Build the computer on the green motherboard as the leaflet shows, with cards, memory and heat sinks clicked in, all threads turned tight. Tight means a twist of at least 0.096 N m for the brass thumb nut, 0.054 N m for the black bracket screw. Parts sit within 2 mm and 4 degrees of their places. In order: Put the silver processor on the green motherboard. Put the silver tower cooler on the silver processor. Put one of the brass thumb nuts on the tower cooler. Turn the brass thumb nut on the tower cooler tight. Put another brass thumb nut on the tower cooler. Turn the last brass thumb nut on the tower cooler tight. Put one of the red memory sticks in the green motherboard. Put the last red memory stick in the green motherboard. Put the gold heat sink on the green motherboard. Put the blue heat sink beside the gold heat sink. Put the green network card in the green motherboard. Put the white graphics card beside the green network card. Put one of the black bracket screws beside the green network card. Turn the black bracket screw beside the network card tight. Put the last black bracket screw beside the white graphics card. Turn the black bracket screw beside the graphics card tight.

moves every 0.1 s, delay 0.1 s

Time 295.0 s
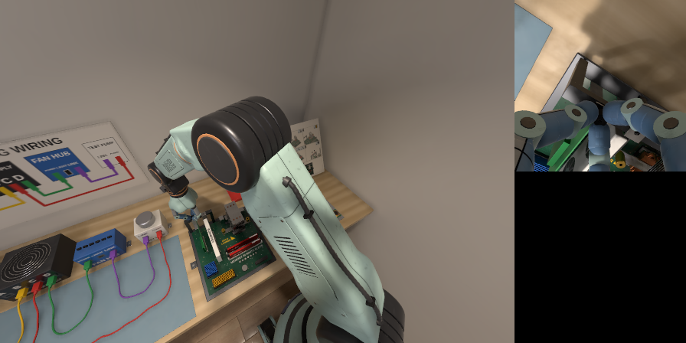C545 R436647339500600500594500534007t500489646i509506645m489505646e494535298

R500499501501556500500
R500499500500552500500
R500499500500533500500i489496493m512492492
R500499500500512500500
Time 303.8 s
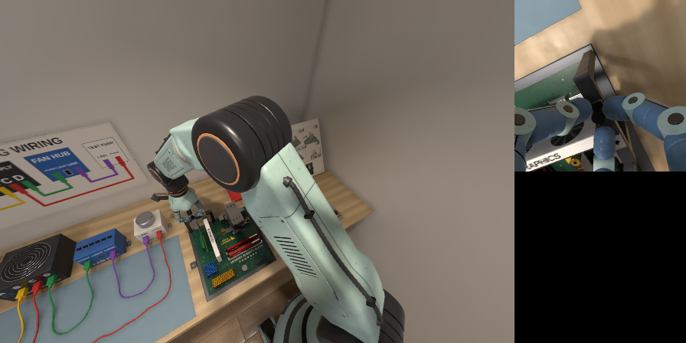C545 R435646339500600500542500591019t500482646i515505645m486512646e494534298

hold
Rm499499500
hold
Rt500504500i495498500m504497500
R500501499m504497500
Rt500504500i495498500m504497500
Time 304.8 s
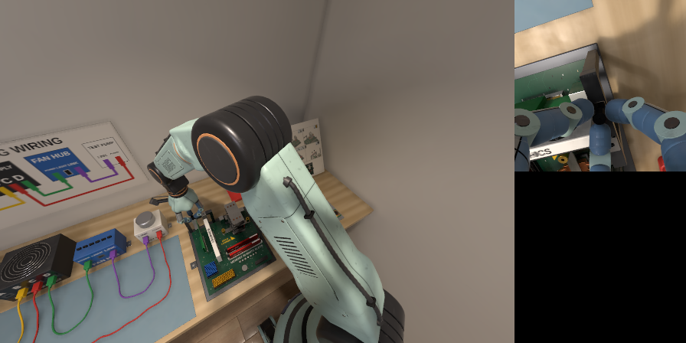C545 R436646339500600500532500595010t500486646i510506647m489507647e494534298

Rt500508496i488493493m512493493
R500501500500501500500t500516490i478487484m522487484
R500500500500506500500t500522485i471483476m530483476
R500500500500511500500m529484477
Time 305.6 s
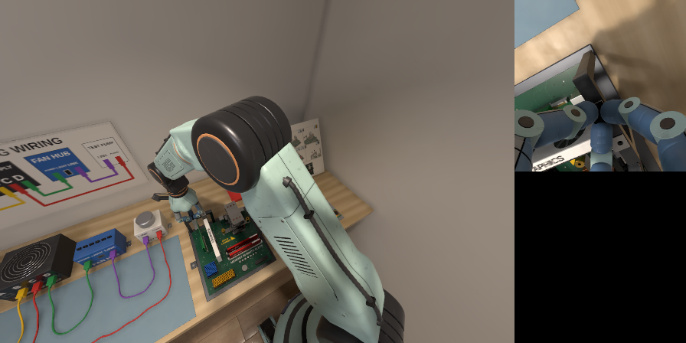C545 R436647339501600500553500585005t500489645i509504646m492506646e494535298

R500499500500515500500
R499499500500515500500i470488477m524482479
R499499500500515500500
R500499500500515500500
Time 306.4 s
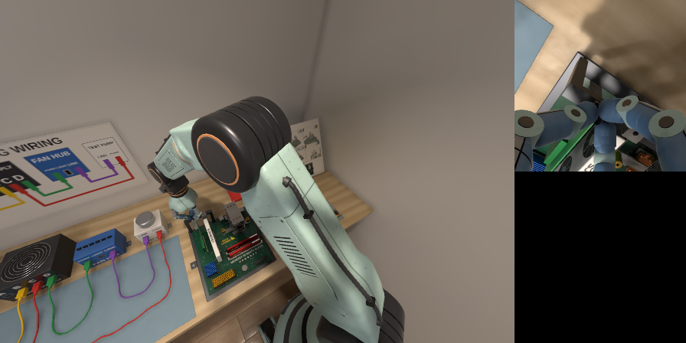C545 R436647339501600500586500551005t500489645i510502646m493509646e494535298

R500499499500509500500t501516490i473496483m517479483
Rt501518489i471494481m520477481
Rt501520487i468493478m522475478
Rt501520487
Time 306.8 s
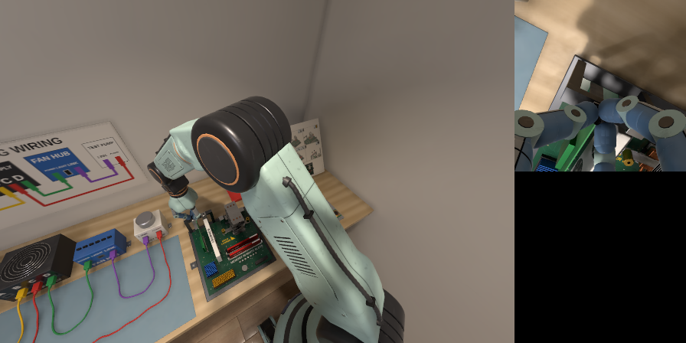C545 R436647339501600500590500545005t500489645i509501645m493509646e494535298

Ri468494478m521474478
Ri468495478
hold
Rt501520488i467496478m520473478
Rt501515491i475493483m519480483
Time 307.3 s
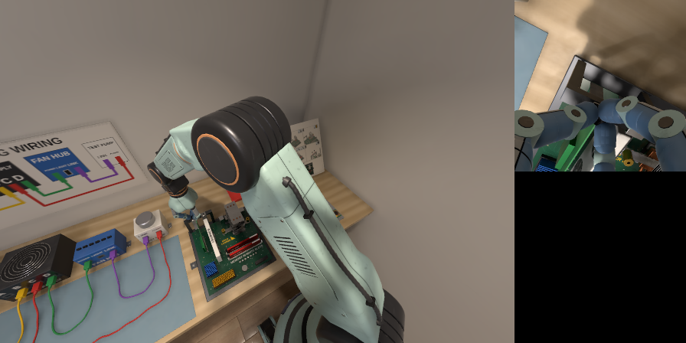C545 R436647339501600500590500545005t500490645i509502645m493509646e494535298

Rt500505497i491498496m506493496
Rt500499500i501500500m499500500
Rt500497500i502502500m497501500
Rt500495500i503503500m496502500
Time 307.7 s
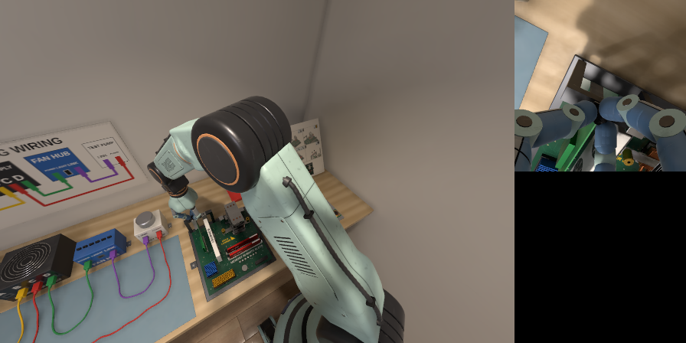C545 R436647339501600500590500545010t500487645i512502646m492511646e494535298

Rt500492501i506507500m492501500
Rt500495501i506508500m492500500
Ri504505501
Ri501502500
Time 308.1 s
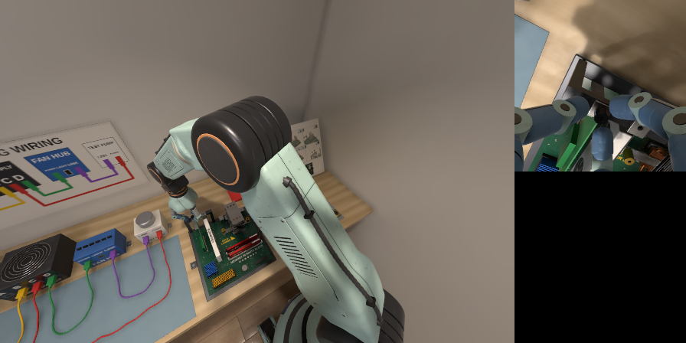C545 R436646338501600500590500545022t500481646i517509646m484511646e494535298

Rt500499500
Rm500499501
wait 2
R500498500t500503499i496498499m504497498
R500494500t500512495i484491492m516491491
R501486501t500504498i494497497m508496496
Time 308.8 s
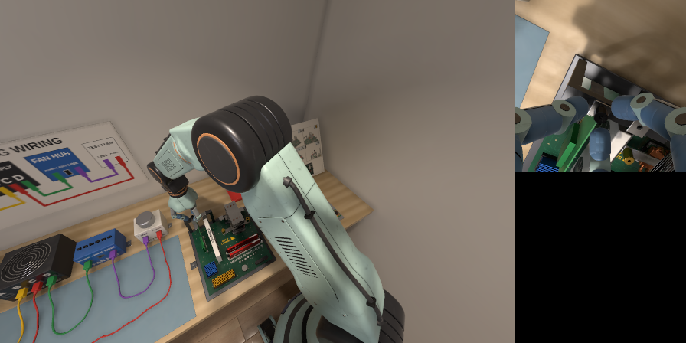C545 R436646338501600500590500545019t500482645i515509646m485508646e494534298

R503479501500498500500t500513494i484491490m517490490
R512476502500492500500t500494504i508505505m492505505
R522478504500485500500
R535483507500476500500
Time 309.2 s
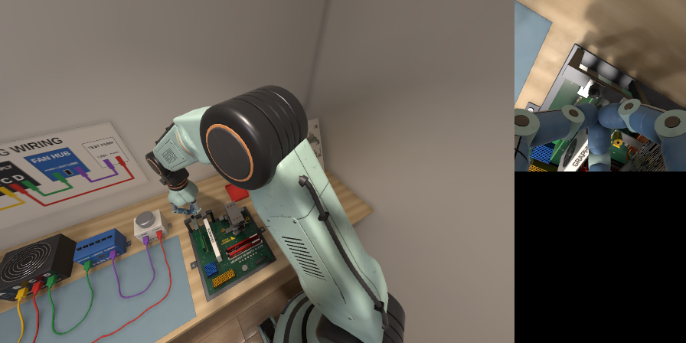C545 R439637339500600500585500552006t500487644i509505643m492505643e498531296

R546489510500469500500
R553491511500464500500
R555493511500462499500
R557493511500461499500
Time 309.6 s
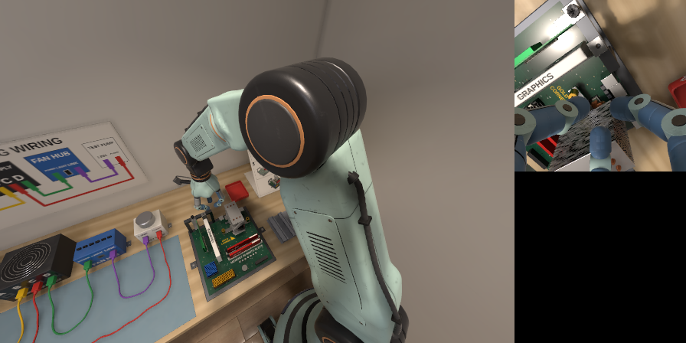C545 R459632343499600500553500585019t500482647i515509647m485509646e510523293

R556493512500461499500
R556493512500461499500
R555494511500462499500
R555496511500462499500
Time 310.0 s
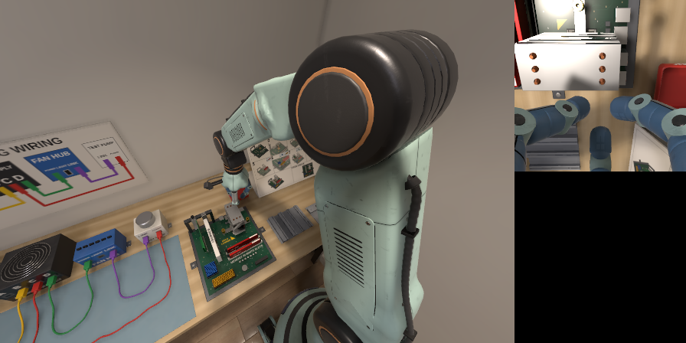C545 R484629348499600500497500600019t500482647i515509647m485509646e522517289

R555499511500462499500
R553506511500463499500
R553513512500463499500
R552520511500464498500
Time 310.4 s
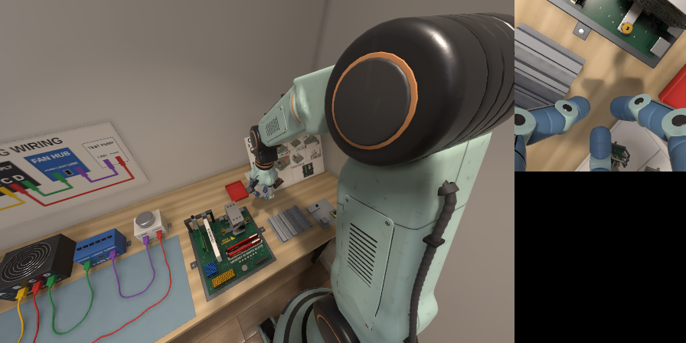C545 R507630353499600500444499583019t500482647i515509647m485509646e530515287

R551523511500465498500
R551524511501465499500
R552526511500465499500
R551526510500465499500
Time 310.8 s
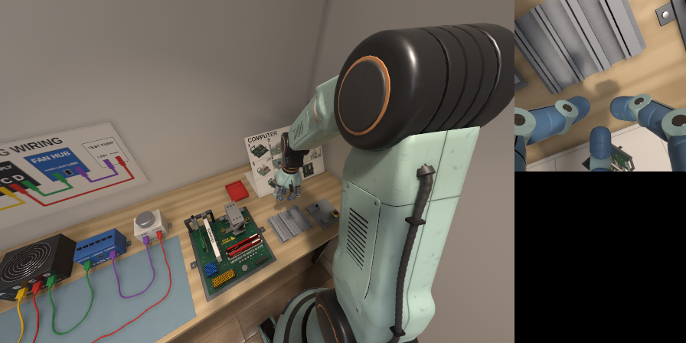C545 R532641358499600500407500537019t500482647i515509647m485509646e536518296

R550525511501465499500
R552525511501464499500
R550524511500466499500
R548524510500467499500
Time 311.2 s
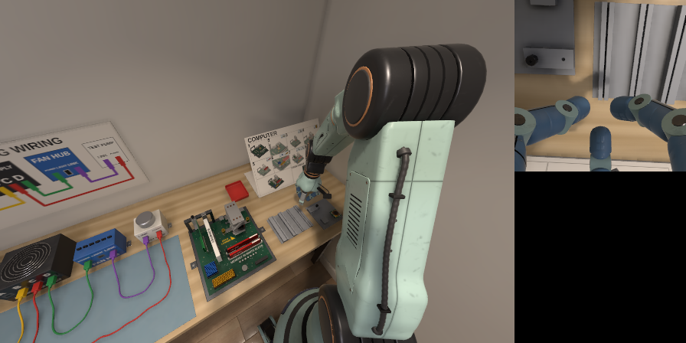C545 R552651362499600500400499492019t500482647i515509647m485509646e541521304

R542521509501471499500
R531515507501479499500
R519510505500487499500
R509505502500493499500
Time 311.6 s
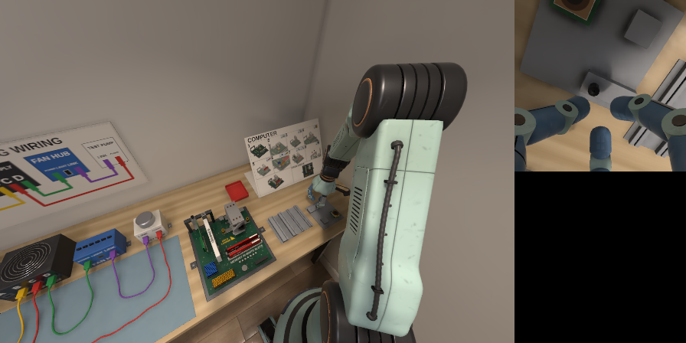C545 R567658365500600500410500456019t500482647i515509647m485509646e550527313

hold
R500500500
hold
R500501500
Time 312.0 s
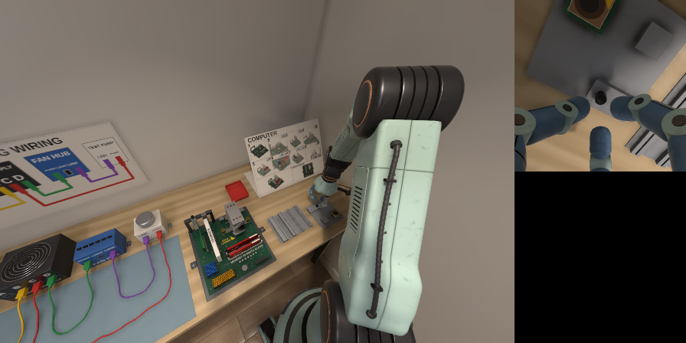C545 R569659365500600500412500453019t500482647i515509647m485509646e551528314

R500505500
R500510500
R500515500
R499517500
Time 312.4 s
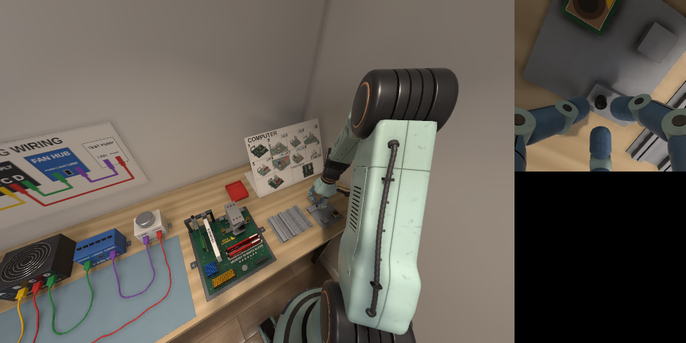C545 R569662365500600500412500453019t500482647i515509647m485509646e551530315

R499513500
R500507500
R500503500
hold
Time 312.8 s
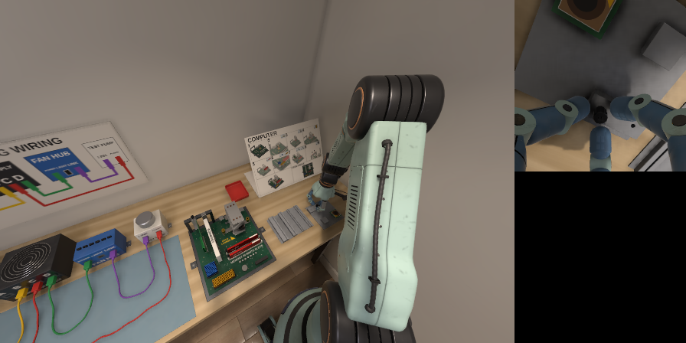C545 R569667365500600500412500453019t500482647i515509647m485509646e552533319

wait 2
Rt500506500i496497500m504498500
hold
Rt500506500i495497500m504497500
Rt500504500i495498500m504497500
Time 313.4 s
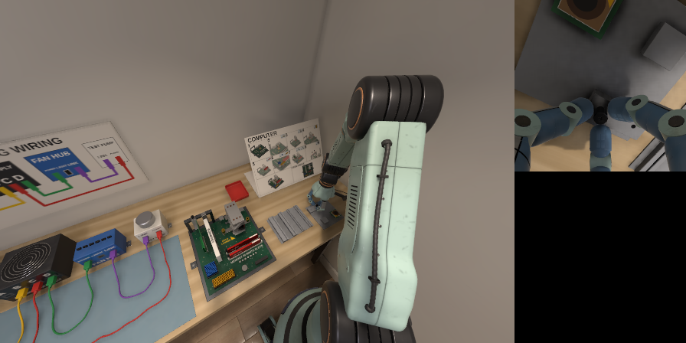C545 R569667365500600500412500453013t500486647i513507647m487508647e552533319

Rt500503498i496498498m503498498
Rt500507496i492496495m506496496
Rt500510494i489493492m510494493
Rt500509495
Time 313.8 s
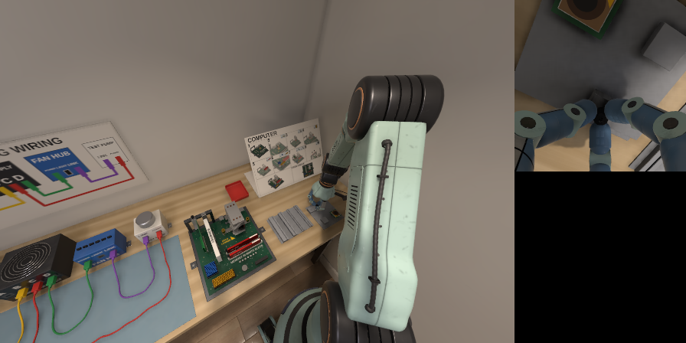C545 R569667365500600500412500453008t500488647i511506647m489506646e552533319

Ri490493494
Rt500508496m509496495
hold
hold
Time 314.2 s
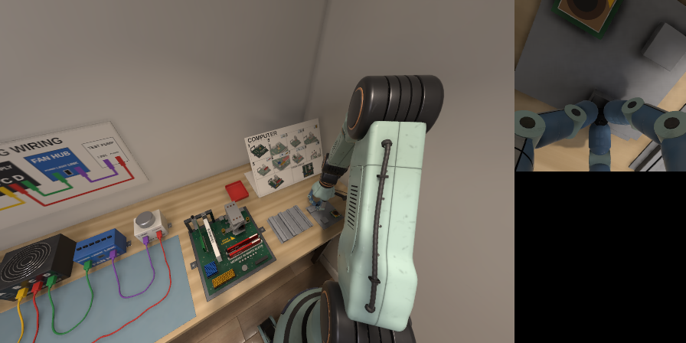C545 R569667365500600500412500453007t500489646i510506646m490505645e552533319

R500497500
R500492500
R498484499
R495477499500498500500
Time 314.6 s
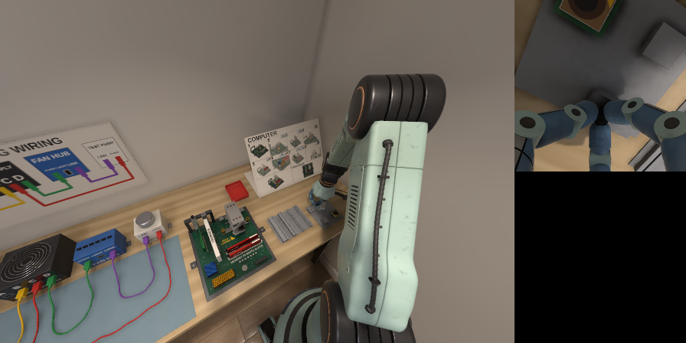C545 R569666365500600500412500453007t500489646i510506646m490506645e552532318

R486472498500494500500
R476471495500491500500
R465473494500487500500
R458475493499484500500i490492494m510495495
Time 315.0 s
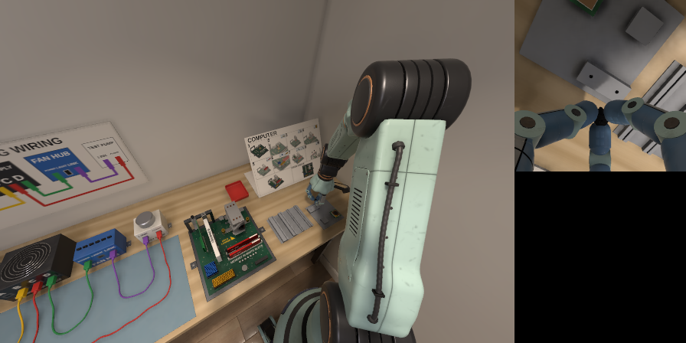C545 R562654364501600501416501446007t500489646i510506646m490506645e547525309

R454475492499483500500t500510495i488491492m512495493
R452474492500482501500t500511494i487490491m514494492
R452475492500482501500t500512494i486490491m514493492
R453476491499482501500
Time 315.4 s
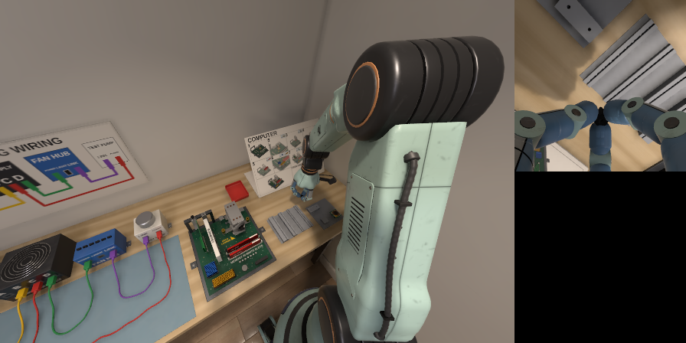C545 R543643361501600501432501427007t500489646i510506646m490506645e539519299

R454476492499482501500
R453475492499482501500
R453476492499482501500
R453478493500482501500
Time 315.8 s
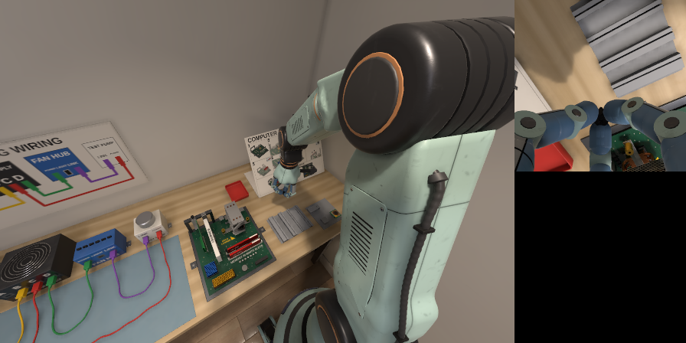C545 R521631357501600500456501410006t500489646i510506646m490506645e533515288

R451483492500482501500
R450490492499481501500
R448497492499480501500
R448503492499481501500
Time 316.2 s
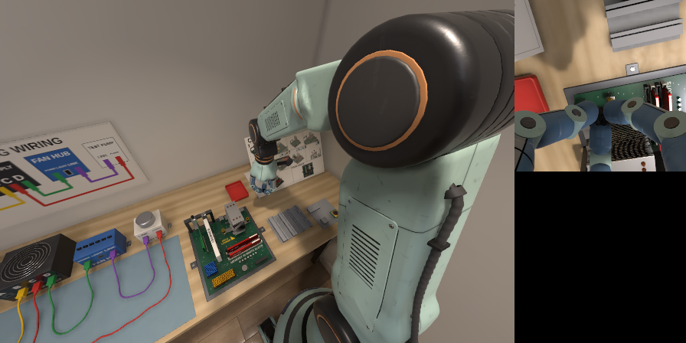C545 R502625353501600500480501402006t500489646i510506646m490506645e530515286

R446506491500480501500
R446507491500480501500
R447507491500480501500
R448507491499480501500
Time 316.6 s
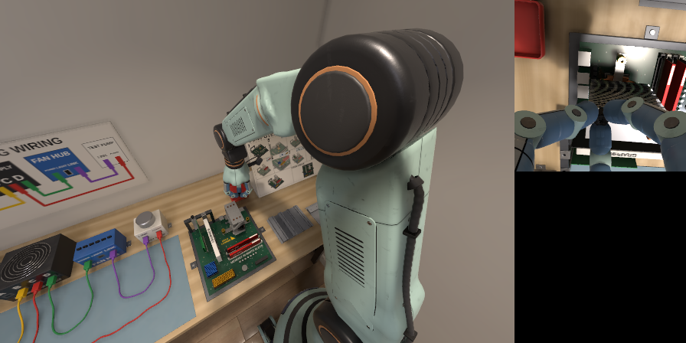C545 R479626350501600500509500400006t500489646i510506646m490506645e522518290

R447507491499480501500
R449507492500481501500
R454511492500483501500
R463517493500486501500
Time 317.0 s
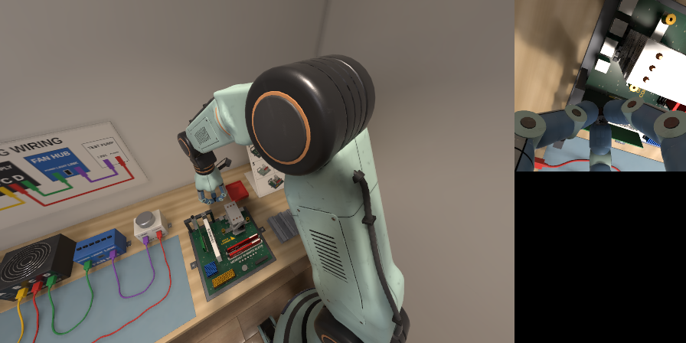C545 R457629346501600500538499408006t500489646i510506646m490506645e510523294

R476524496500491501500
R487528499500495501500
R495523500t500509495i488491492m511495494
R499516499t500507496i490492494m509496496
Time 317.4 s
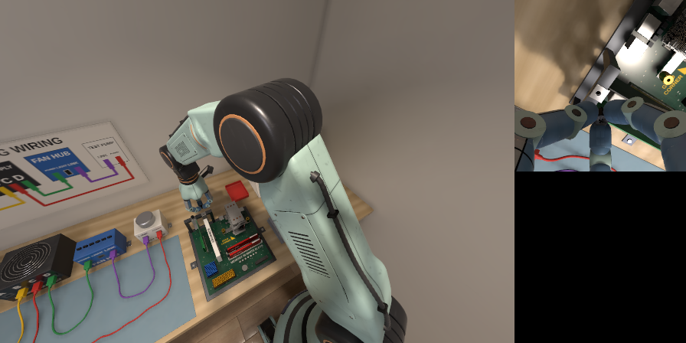C545 R445639344501600500552499414006t500489646i510506646m490506645e501530297

R501508499
Rt500508496i490493494
Rm509496495
hold
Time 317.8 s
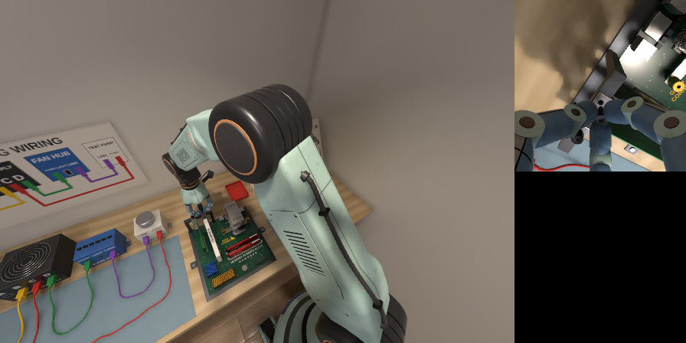C545 R445643343500600500552500415007t500489646i511506646m490506646e500531298

hold
R500502500
R500504500500499500500
R500505499
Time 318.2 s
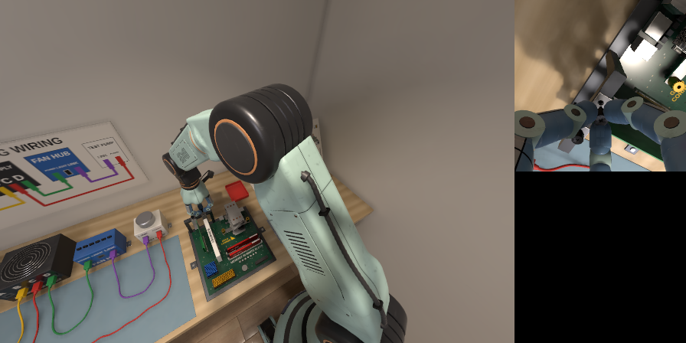C545 R445643343500600500552500414007t500489646i511506646m490506646e500531298

R500505499
R500505500
R500505500
R500504500
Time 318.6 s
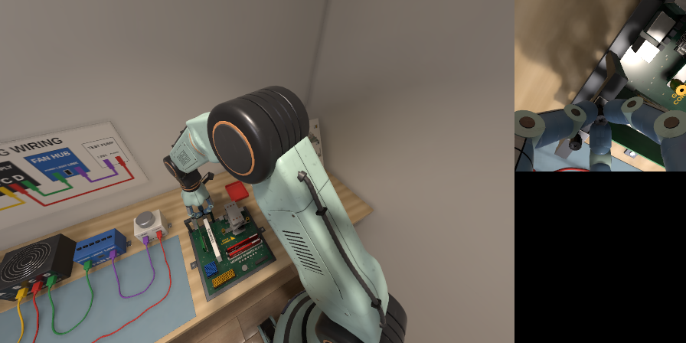C545 R445646343500600500553500415007t500489646i511506646m490506646e499532299

R500503500
hold
Rt500509495i488492492m510496494
Rt500511494i487491491m512495493
Rt500512494i485490490m514494492
R500501500500504500500i486491491m513494493
